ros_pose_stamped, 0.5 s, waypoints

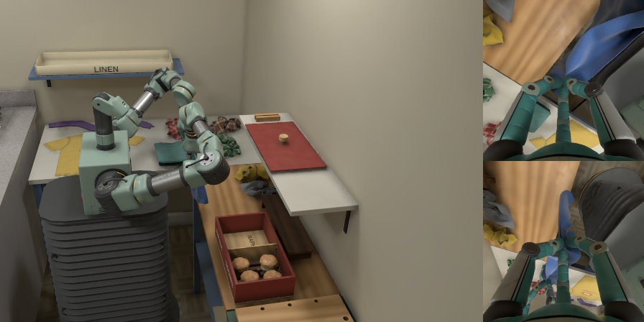R 357 -19 230, 9 12 -99, -97 22 -6, 3, tips 0 -6 145, 10 7 146, -9 4 146. L 357 142 229, 9 -12 -99, -35 -93 8, 0, tips 0 6 147, 6 -7 146, -5 -3 145. Base. Camera 127 -1621 1156, 22 85 -49, 97 -22 4
right_pose: {position: {x: 0.3573, y: -0.0190, z: 0.2298}, orientation: {x: -0.626, y: 0.777, z: 0.018, w: 0.073}}
right_gripper: {position: 0.0033}
right_thumb: {thumb_x: 0.0000, thumb_y: -0.0061, thumb_z: 0.1453}
right_index: {index_x: 0.0103, index_y: 0.0071, index_z: 0.1464}
right_middle: {middle_x: -0.0095, middle_y: 0.0042, middle_z: 0.1460}
left_pose: {position: {x: 0.3567, y: 0.1425, z: 0.2295}, orientation: {x: 0.982, y: -0.175, z: 0.056, w: 0.051}}
left_gripper: {position: 0.0000}
left_thumb: {thumb_x: 0.0000, thumb_y: 0.0056, thumb_z: 0.1471}
left_index: {index_x: 0.0063, index_y: -0.0066, index_z: 0.1459}
left_middle: {middle_x: -0.0046, middle_y: -0.0032, middle_z: 0.1450}
base: {forward: 0.0000, left: 0.0000, turn_left: 0.000}

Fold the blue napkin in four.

right_pose: {position: {x: 0.3524, y: -0.0088, z: 0.1734}, orientation: {x: -0.625, y: 0.777, z: 0.026, w: 0.067}}
right_gripper: {position: 0.0049}
right_thumb: {thumb_x: 0.0000, thumb_y: 0.0082, thumb_z: 0.1368}
right_index: {index_x: -0.0096, index_y: -0.0056, index_z: 0.1330}
right_middle: {middle_x: 0.0114, middle_y: -0.0065, middle_z: 0.1322}
left_pose: {position: {x: 0.3526, y: 0.1522, z: 0.1729}, orientation: {x: 0.982, y: -0.175, z: 0.044, w: 0.056}}
left_gripper: {position: 0.0119}
left_thumb: {thumb_x: 0.0000, thumb_y: -0.0126, thumb_z: 0.1364}
left_index: {index_x: -0.0125, index_y: 0.0071, index_z: 0.1317}
left_middle: {middle_x: 0.0131, middle_y: 0.0076, middle_z: 0.1319}
base: {forward: 0.0001, left: 0.0002, turn_left: 0.000}
